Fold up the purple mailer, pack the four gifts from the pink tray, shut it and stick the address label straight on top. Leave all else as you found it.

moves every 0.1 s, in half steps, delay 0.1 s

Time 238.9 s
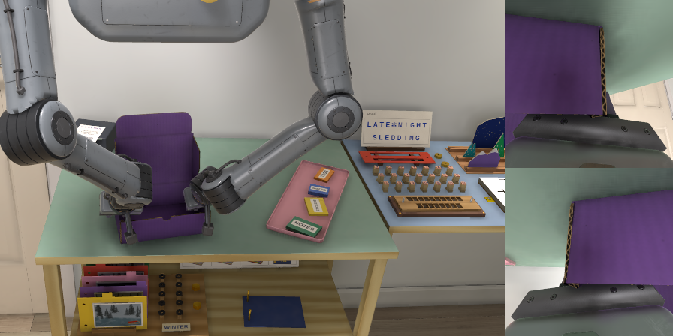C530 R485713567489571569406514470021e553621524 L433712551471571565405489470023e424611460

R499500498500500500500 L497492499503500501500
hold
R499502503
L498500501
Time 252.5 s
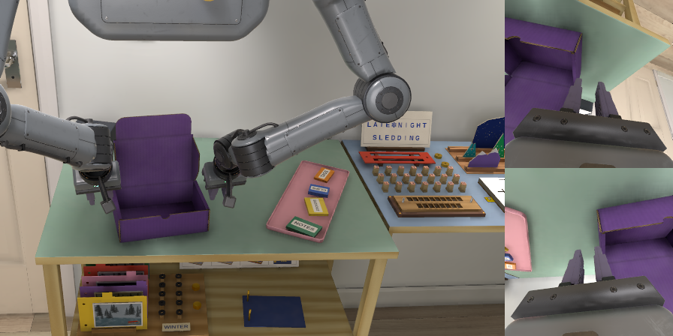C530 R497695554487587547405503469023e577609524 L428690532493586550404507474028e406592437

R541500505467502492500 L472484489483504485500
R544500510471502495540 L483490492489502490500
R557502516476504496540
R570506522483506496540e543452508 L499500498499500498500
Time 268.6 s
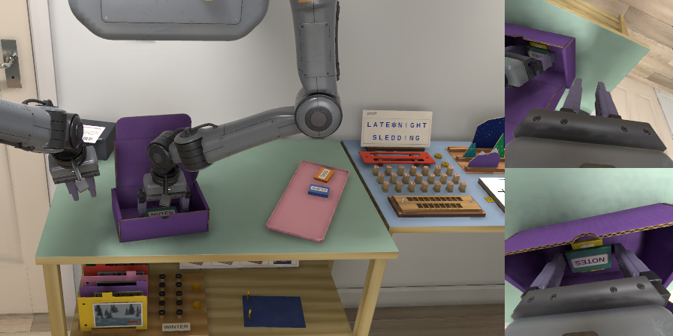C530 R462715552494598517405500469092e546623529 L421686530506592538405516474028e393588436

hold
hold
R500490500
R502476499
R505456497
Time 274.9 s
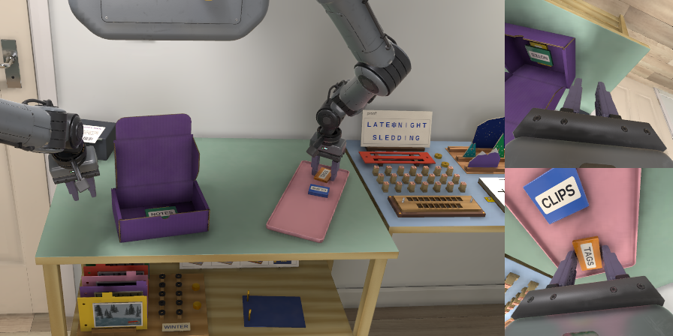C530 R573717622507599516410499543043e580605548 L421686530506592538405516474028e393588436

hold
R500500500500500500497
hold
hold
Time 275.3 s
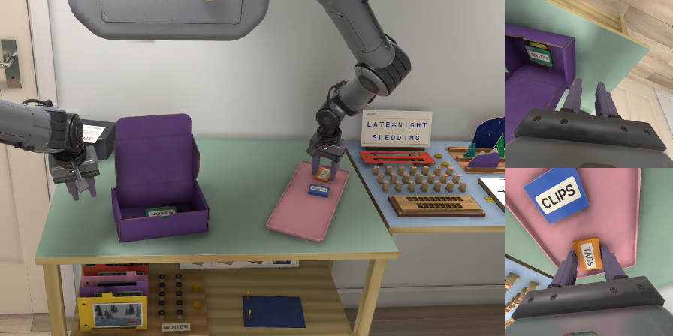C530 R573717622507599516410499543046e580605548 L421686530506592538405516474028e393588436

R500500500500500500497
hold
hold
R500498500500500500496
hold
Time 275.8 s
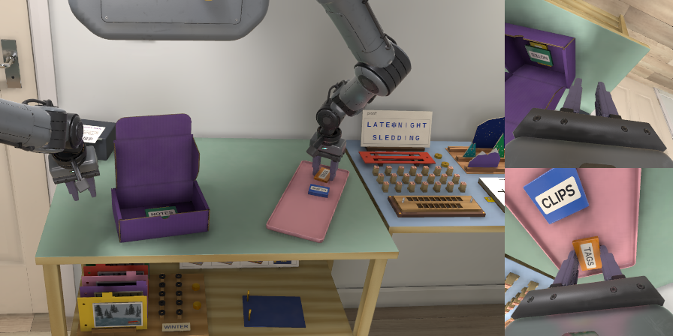C530 R573716622507599516410499543041e580605548 L421686530506592538405516474028e393588436

R501496502
R500488500
R498476497
R493464488500498500500
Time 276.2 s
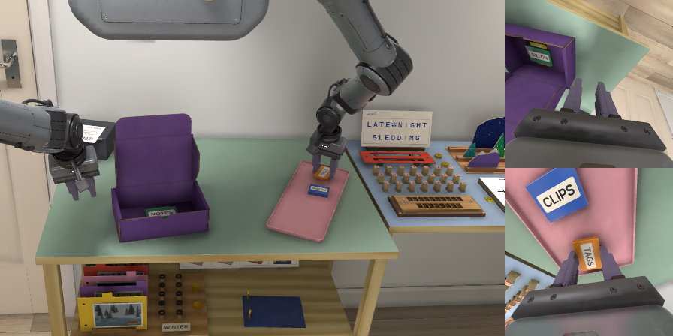C530 R572713622507598516410499543041e582603547 L421686530506592538405516474028e393588436

R476462473500492500500
R458470456500484500500e529480468
R441480440500480500500e528480466
R433484431500478500500
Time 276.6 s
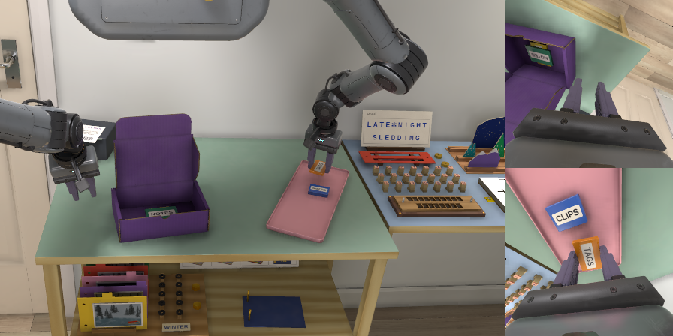C530 R564707613506598517406500534041e588599540 L421686530506592538405516474028e393589436

R428484427498476501500
R431486428500476500500
R431486428500476500500
R430486426500476500500
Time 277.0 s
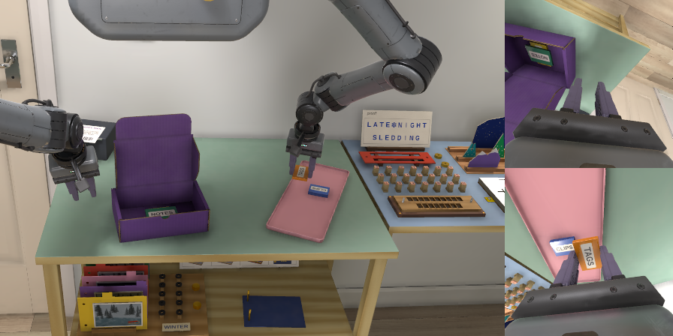C530 R548703596503598517401500516041e591596532 L421686530506593538405516475028e393589436

R430486430500476500500
R430486430500478500500
R431486428500478500500
R430486426500476500500
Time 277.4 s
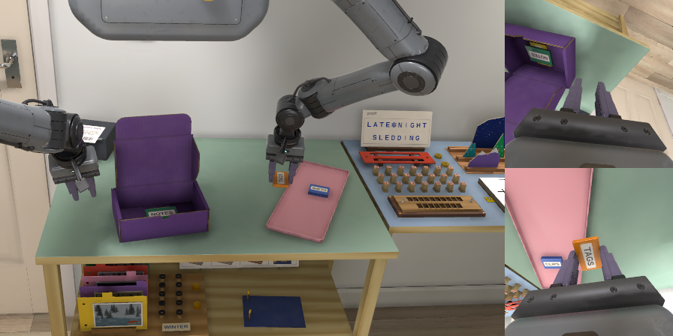C530 R535700583500598518400500501041e592595529 L421686530506593538405516474028e393589436

R431486428500476500500e501498494
R429484429499476503500
R430484430501476502500
R428486430500478500500
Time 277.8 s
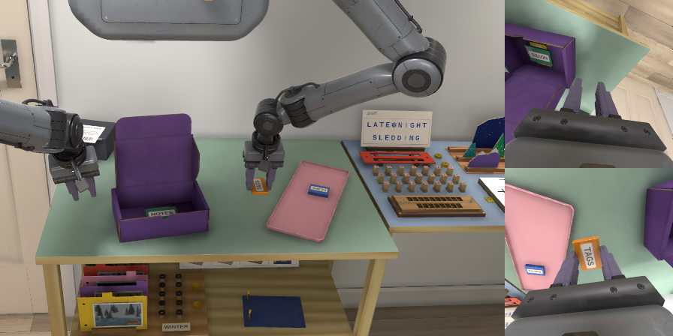C530 R519697567496598517402499482041e592595527 L421686530506592538405516474028e393589436

R423490437500482500500
R419492449500486500500
R412494458500492500500e451548524
R409498468e437556535
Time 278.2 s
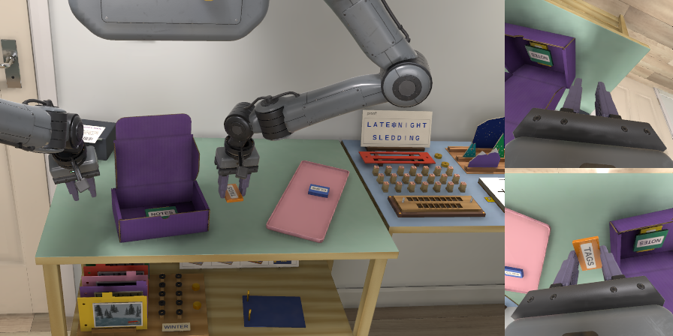C530 R499694552494598516405500469041e583604528 L421686529506593538405516474028e393589436

R404500475
R402500476
R406506486
R412514503
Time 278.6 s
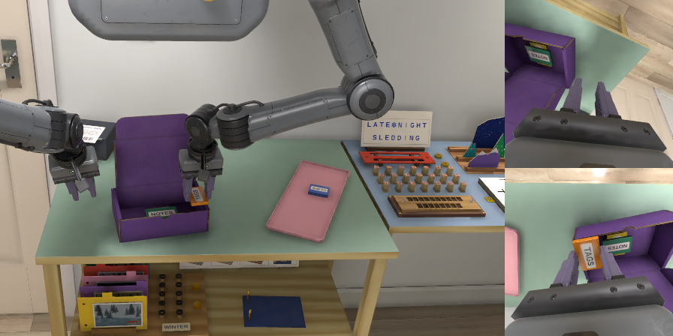C530 R478695548494598517405500469041e566616536 L421686530506593538405516474028e393589436

R422522518
R433530533
R449536532
R471542521
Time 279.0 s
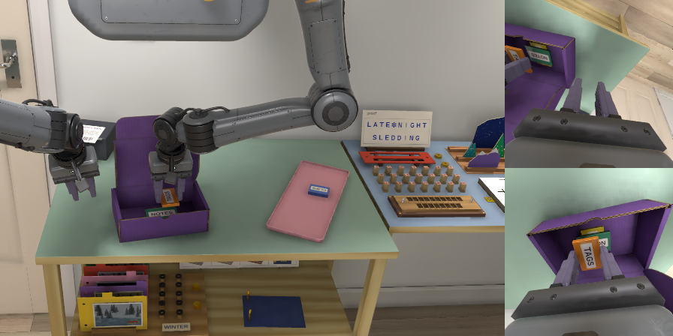C530 R463701553494598517405500469041e551622533 L421686530506593538405516474028e393589436

R488544510
R498544504
R500538500500498500515
R500526500
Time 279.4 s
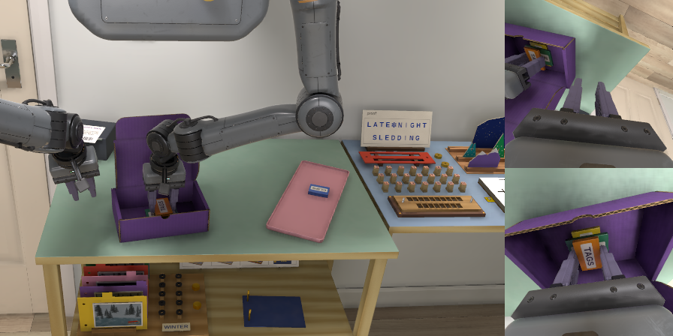C530 R462710555494598516405500469041e546623530 L421686530506593538405516474028e393589436

R501512502
R500504500
hold
hold
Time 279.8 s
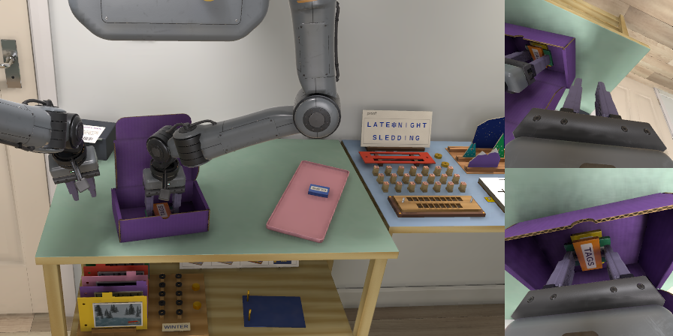C530 R461713555494598517405500468056e545623529 L421686530506592538405516474028e393589436

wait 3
R500488500
R502474499
R510458494
R520446487
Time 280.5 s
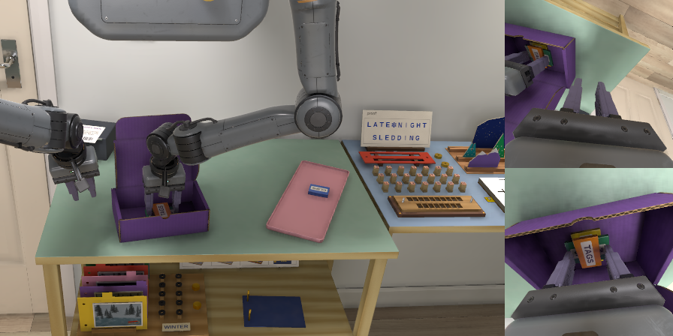C530 R461710554494598516405500469056e546623529 L421686530506592538405516474028e393589436

R539446476
R559456466
R577470468
R586480484e581462506
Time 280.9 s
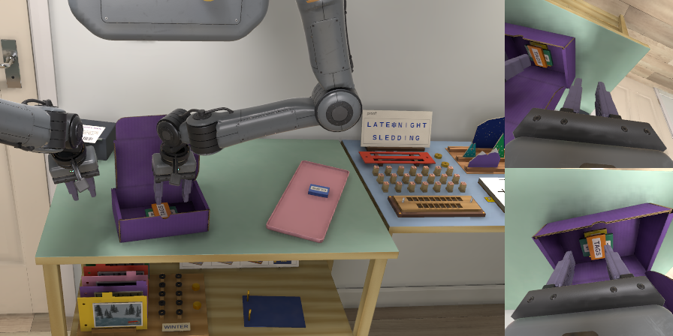C530 R472698549494598516405500468056e562618534 L421686530506592538405516475028e393589436

R592490504e586454486
R595498520e584450468
R598500524500502500500e578446463
R598500528500502500514e572442469
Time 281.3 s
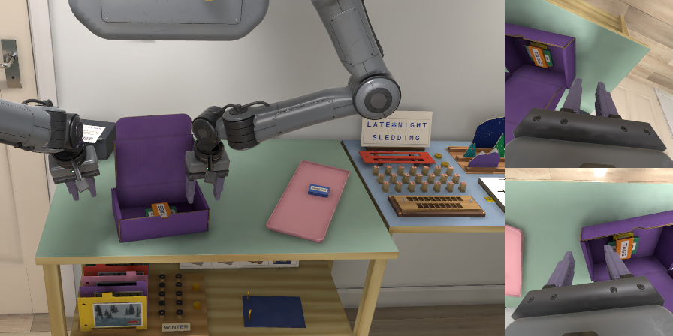C530 R492696550494598516405500469056e580607528 L421686530506592538405516475028e393589436

R596504536500506500500e562444478
R591506544500510500500
R587506552500516500500
R586508557500520500500
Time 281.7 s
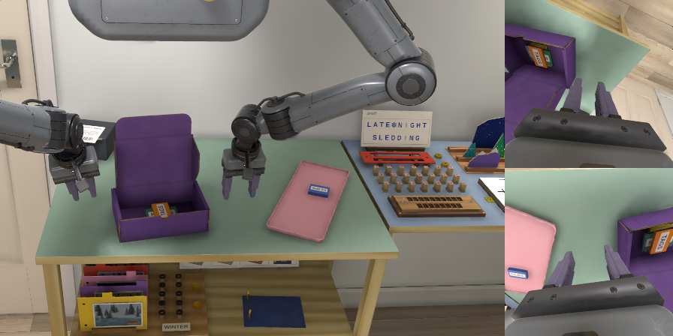C530 R513697559495598517403500475060e591596525 L421686530506592538405516475028e393589436

R584510558500520500500
R582510559500522500500e521474515
R583510561500522500500
R583510561500522500500
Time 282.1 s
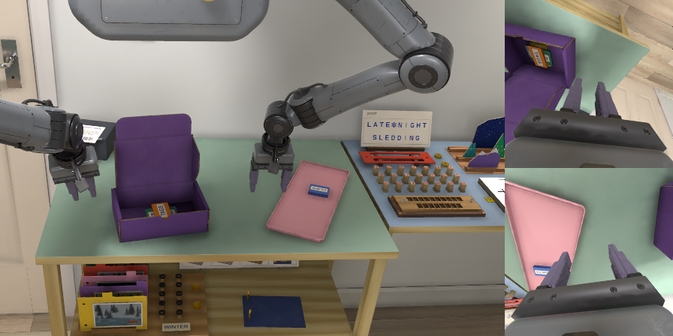C530 R532699572498598518400499491070e596590527 L421686530506592538405516475028e393589436

R582510559500522500500
R582510559499522498500
R583510561499522498500
R579510559500522500500
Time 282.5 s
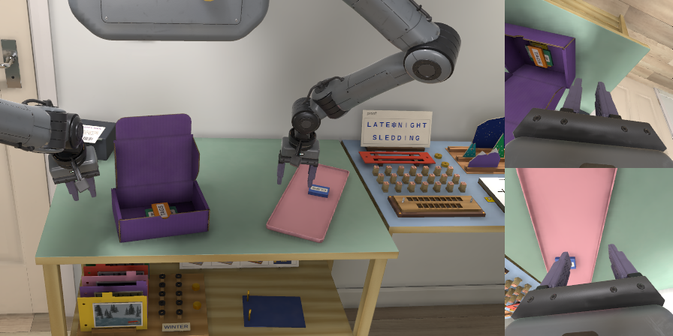C530 R550701586501598517400500508070e598588530 L421686530506592538405516475028e393589436

R572514554500520500500
R561518544500516500500
R540524529500510500500
R524530516500506500500
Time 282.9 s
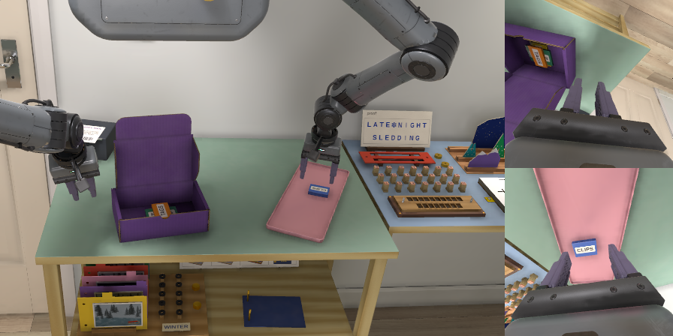C530 R565704597503599517402499522070e596590533 L421686530506592538405516474028e393589436

R510526508
R501516502
R500508500
hold
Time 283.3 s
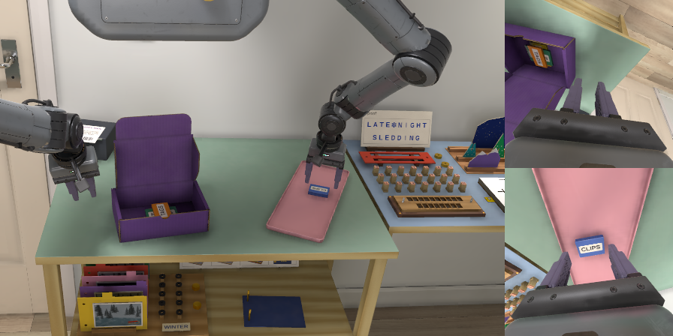C530 R567709598503599517403499523070e595592534 L421686530506592538405516474028e393589436

hold
hold
R498504501
R498512501
R497524502
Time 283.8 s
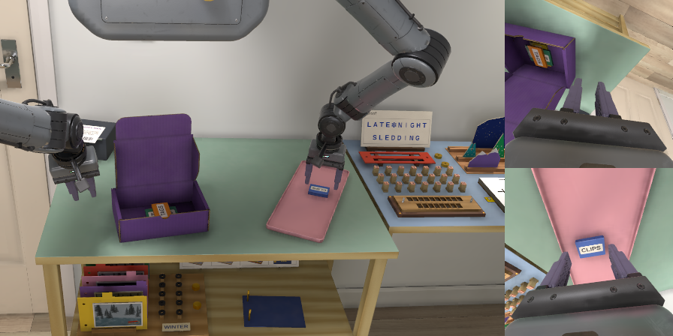C530 R567710598503599517403499523070e594593534 L421686530506592538405516474028e393589436

R497530502500500500497
R497524502
R498516501
R500508500500502500496
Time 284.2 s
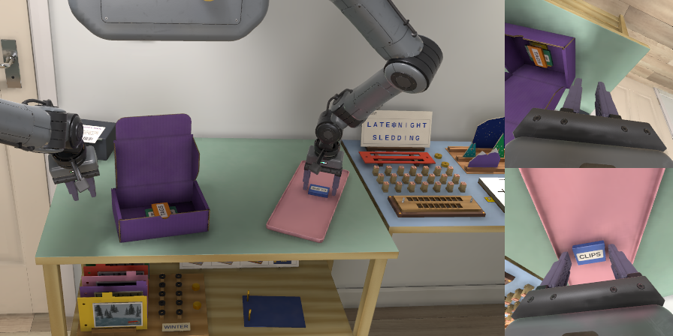C530 R567715598503599517403499523070e591596534 L421686530506592538405516474028e393589436

hold
R500500500500500500497
hold
R500500500500500500497
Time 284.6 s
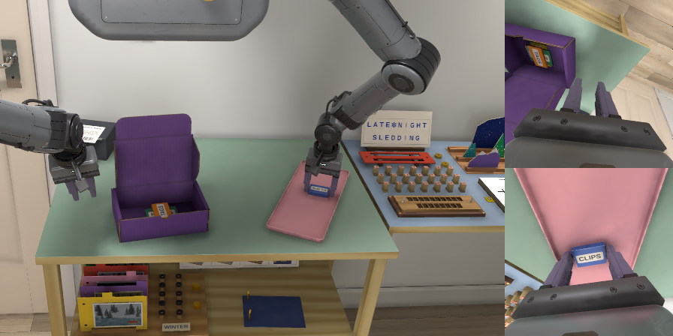C530 R567716598503599517403499524063e590597534 L421686530506592538405516474028e393589436

hold
R500500500500500500497
Re503496505
R500500500500500500497
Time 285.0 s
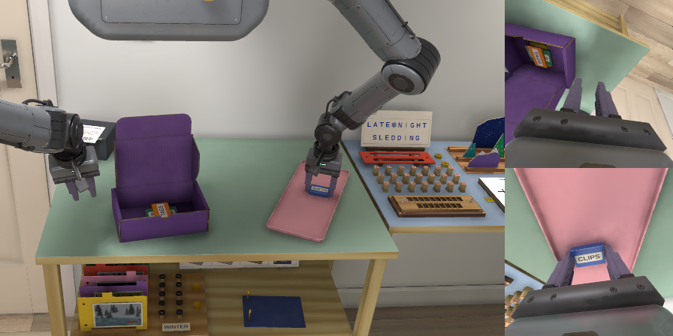C530 R566716598503599517403499524057e591597535 L421686530506592538405516474028e393589436

hold
R500498500
R500492500
R500482500
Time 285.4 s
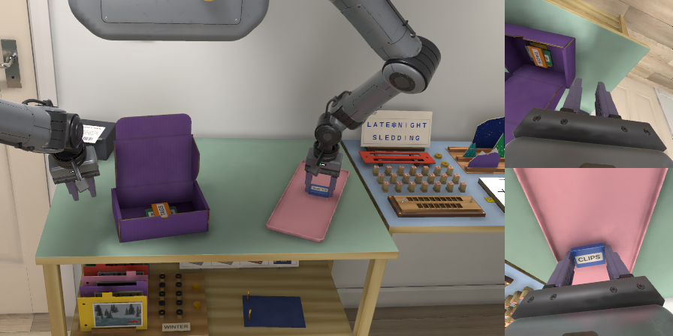C530 R566716598503599517403499524056e591597535 L421686530506593538405516474028e393589436

R494468494500498500500
R483460487500494500500
R463464471500490500500
R443472458500484500500
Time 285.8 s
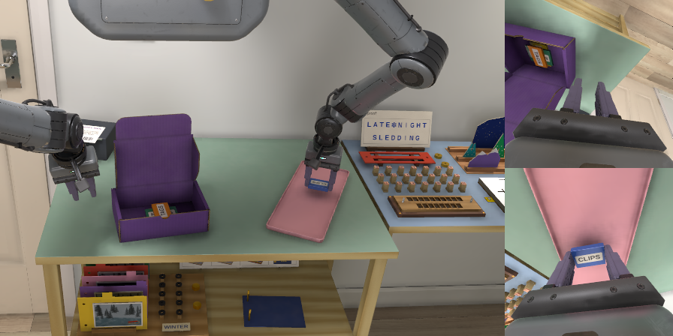C530 R565710597503598517402499522056e594593534 L421686530506592538405516475028e393589436

R429478448500480500500
R422480443500480500500
R420482440500480500500
R420482440500478500500e498500489
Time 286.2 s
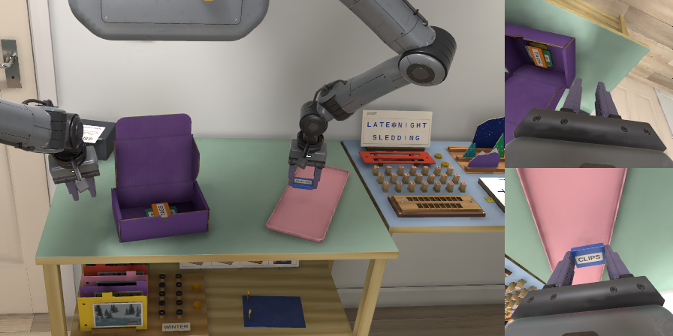C530 R548704585501598517400500506056e596590529 L421686530506593538405516474028e393589436

R421482441500478500500e496504490
R422482443500478500500e493510488
R420482440500478500500
R421482441501478502500
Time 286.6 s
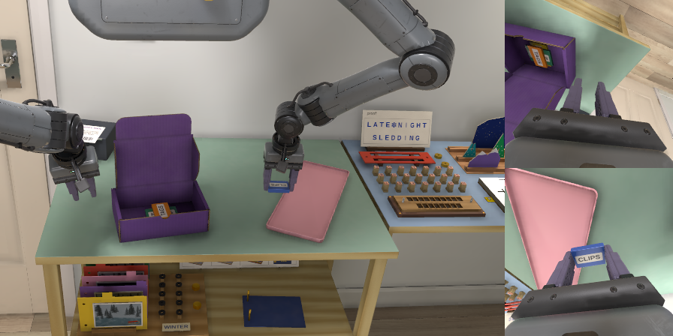C530 R530700571498598517401500489056e594592526 L421686530506592538405516474028e393589436

R422482443501480502500
R422482443500480500500
R418486448500482500500
R413488455500488500500e461542513
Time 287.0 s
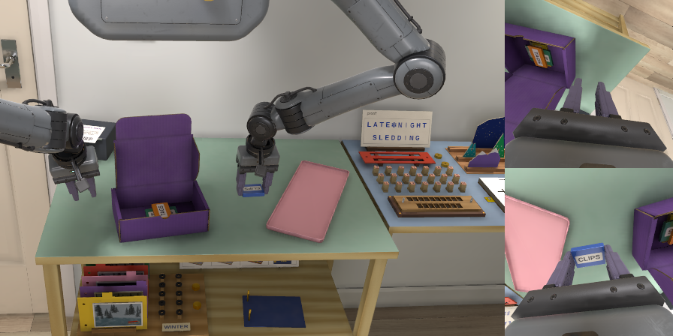C530 R513696558495598517403500474056e589598525 L421686530506593538405516474028e393589436

R410492462500492500500
R407498469
R404500471
R404500475
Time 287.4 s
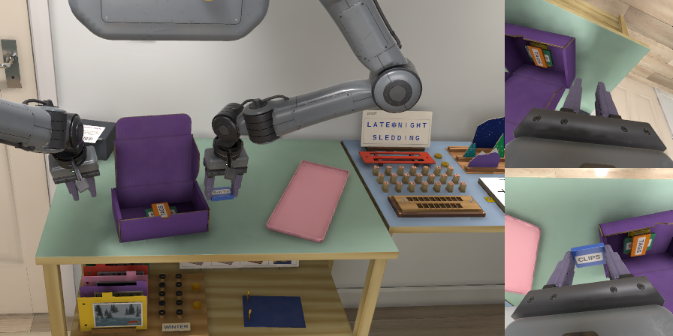C530 R495694551494598517405500469056e580607528 L421686530506592538405516474028e393589436

R407504487
R413510500
R419520518
R429528530
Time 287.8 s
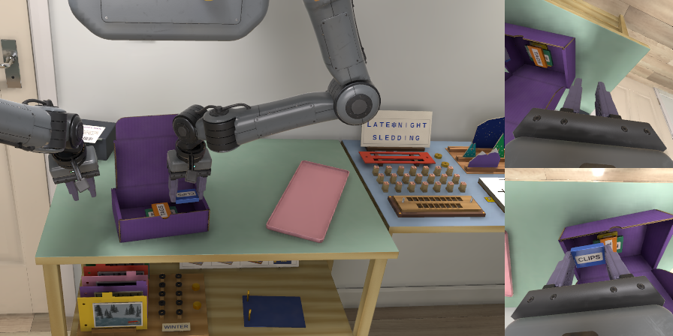C530 R472696548494598517405500469056e558619534 L421686530506593538405516474028e393589436

R446536531
R467540526
R484542512
R495540503500500500513
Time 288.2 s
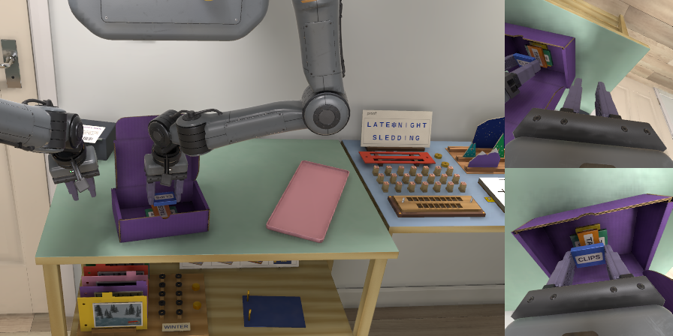C530 R462704555494598517405500469056e547623529 L421686530506593538405516474028e393589436

R500530500 L500500500
R501520502
hold
hold
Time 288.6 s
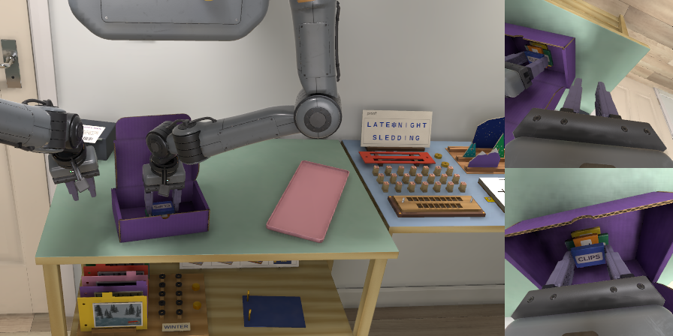C530 R462711555495598517405500469069e545623528 L421686530506593538405516474028e393589436

hold
hold
hold
R504486495499496503491 L499500503499506498522
R508470490500490504500e531494509 L499502506499512498500
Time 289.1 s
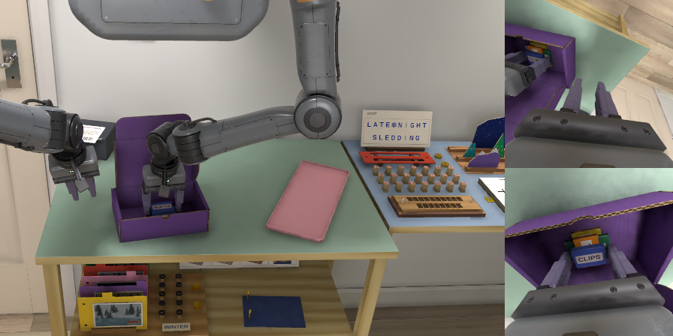C530 R462709554493598516405499468069e547623528 L421686530507593537404517476028e392589436

R515448486500484504500e549488514 L500502512499520498500
R515430483500478507510e559482515 L501502516498528497500
R513430483504474510510e557480519 L500502519495532496500
R504438488506470510500e547482530 L499504517495534496500
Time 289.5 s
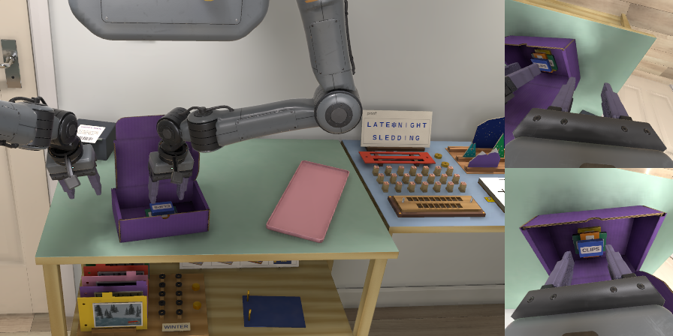C530 R465696551485598516412494453060e558619531 L421687533515593533402518495050e383592441

R497446495510468508500e534484543 L499504517495534496500
R490454499513468509500 L497502518497534495500
R487458501514468508500 L496502517497536495500
R487458501514468508500 L496502517495536496500
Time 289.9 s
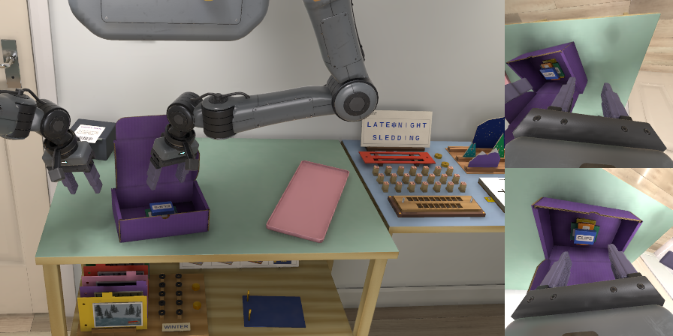C530 R464686550476595519424494435070e564617539 L420687537525593527404521517050e375595448

R488458503514466510500 L497502518495534496500
R488460500514466510500 L499504517495534496500
R489460497514468508500 L498504515495536496500
R487458501514468508500 L496502517497536495500
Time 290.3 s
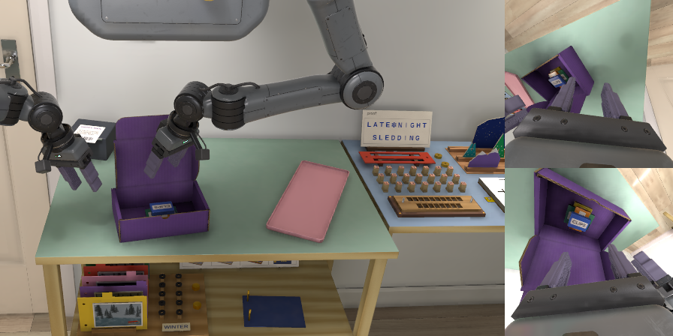C530 R461677550464591522443498418070e567613548 L420688540533593516412524541050e368601460

R487458501514468510500 L496502517497534495500
R489458497514468510500 L498504515495534496500
R487458499515466509500e513482532 L503506519496534493500
R487458499515466509500 L505510523497534492500
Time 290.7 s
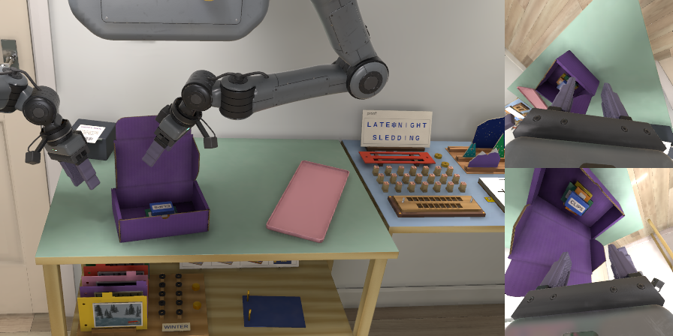C530 R458666550451585521469506405070e571609557 L419689545540592502429529564050e363607477

R487458499514468508500 L512512526500534488500
R489458497513468509500 L515516528500532486500e496516569
R487458499514468510500 L516518530500532486500e488510576
R488458500515468509500 L519518533502532485500e490506577
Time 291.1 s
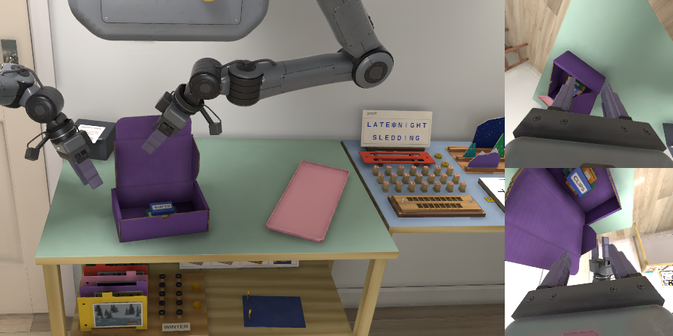C530 R455657550441579517493515401070e574604562 L422692551548587491451535580050e362611492

R483462503514468508500 L518520529503528486500e496504573
R477466512511470507500 L518524524501524487500e500502568
R468472525510472505500 L516530518500516493500e504502554
R462478533511476503500 L515532512501508497500e510506534
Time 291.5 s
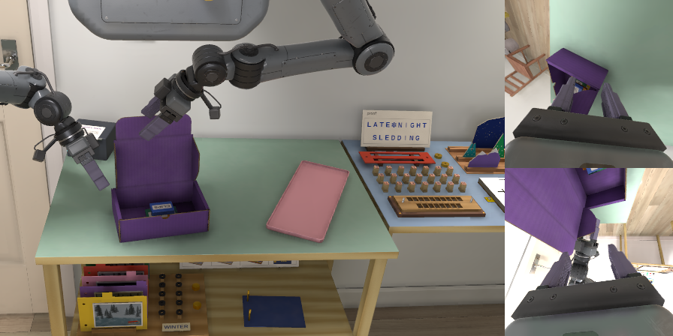C530 R450649553434574510514525404070e573600571 L426698556553583483469537588050e362612507

R457484541510478501500 L512526504
R457488541507480500500 L510518501
R467492535506486501500
R479494520504490500500
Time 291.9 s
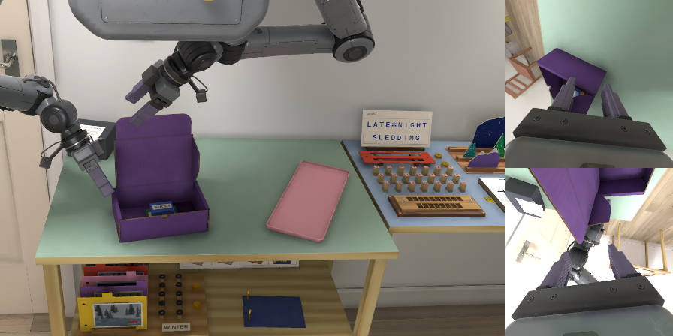C530 R442646561432573506526531409070e566598580 L428702557553583483471537588050e364613509

hold
R498500504
hold
R500500500
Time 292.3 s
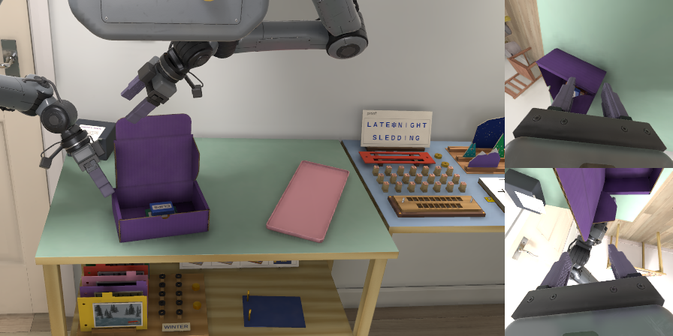C530 R440646562432574504529532410070e563598583 L428702557553583483471537588050e364613509

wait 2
R494524506504500502460 L505508497
R492548510510502505460 L507516493500502500500
R496556500516502507460e509522466 L506518491
R500554493521500508500 L504514495
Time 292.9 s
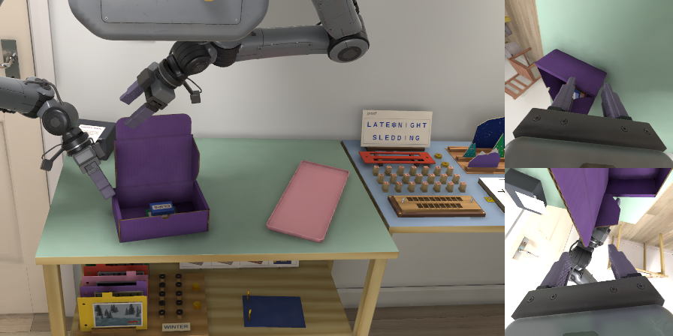C530 R439652563431572508528537412070e564601578 L429704556553583482471537588050e365614509

R503542489530500510460 L501512497
R506530487534500509460 L499516498500500500500
R507524496537502510463
R502530503537502510500 L498516497
